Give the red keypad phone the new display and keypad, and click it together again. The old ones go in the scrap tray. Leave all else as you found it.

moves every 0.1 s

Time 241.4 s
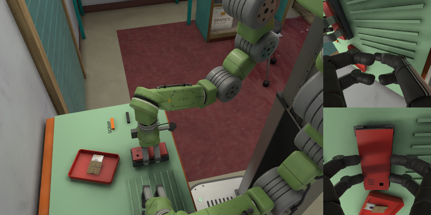C548 R487699380498600500521500402044t519467629i518527628m482527629r482468629e551657420 L489688328470577557498559419000t500500647i518489608m482489609r482511609e572664326

R501509502
R501504502
R501500502
R501497501
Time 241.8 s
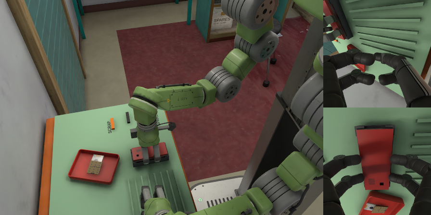C548 R487699380499600500521500402043t519468630i518528630m482528630r482469630e551657420 L488688327470577557498559419000t500500647i518489608m482489609r482511609e572664326

R501497501
R501497501
hold
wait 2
R501500500i500494498m500494498
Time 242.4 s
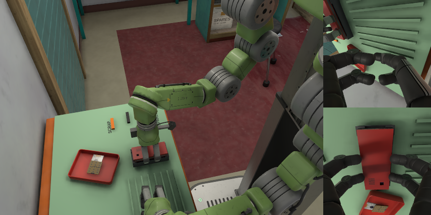C548 R487698380499600500521500402043t519469631i518528630m482528630r482470630e551657420 L488688327470577557498559419000t500500647i518489608m482489609r482511609e572664326

R501501500i500495498m500495498r500504499
Rt500501500i500498500m500498500r500501500
Rt500500501i500501500m500501500r500499500
R501500501t500499502i500502500m500502500r500499501
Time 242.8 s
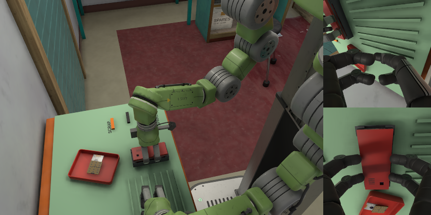C548 R487698380499600500521500402043t519468631i518528630m482528631r482469630e551657420 L488688328470577557498559419000t500500647i518489608m482489609r482511609e572664326

Rt500498504i500503500m500503500r500498502
Rt500498502r500497502
hold
Ri500502501m500502500r500499501
Ri500504503m500504503
hold
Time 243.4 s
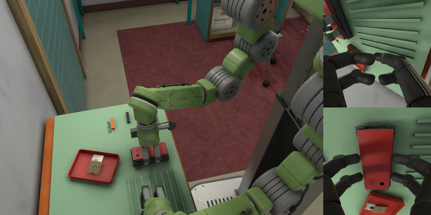C548 R487698381499600500521500402050t519466634i518533632m482533632r482466633e551657420 L488688328470577557498559419000t500500647i518489608m482489609r482511609e572664326

Rt500499500i500503503m500503503r500499502
R501499500t500498502i500503503m500502503r500498503
R501498500
hold
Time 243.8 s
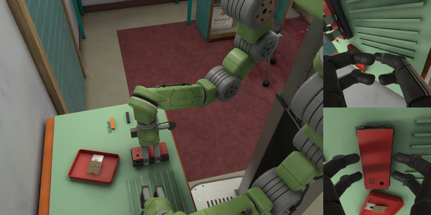C548 R487698380499600500521500402056t519465636i518536635m482536635r482464636e551657420 L488688328470577557498559419000t500500647i518489608m482489609r482511609e572664326

hold
R500499501
hold
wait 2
R501496500
